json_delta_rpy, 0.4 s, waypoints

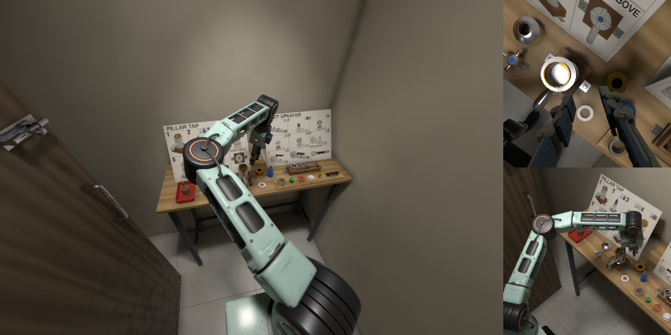R 633 -27 152, 13 12 -98, 80 -60 3, 37. Base. Camera 2 118 672, 73 -15 -67, -20 -98 0

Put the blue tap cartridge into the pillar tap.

{"arm": {"position": {"x": 14.9, "y": -84.6, "z": -15.2}, "rotation": {"roll": -6.2, "pitch": 7.3, "yaw": 5.8}, "grip": 0.29}, "base": {"forward": 0.1, "left": 0.1, "turn_left": 0.0}}
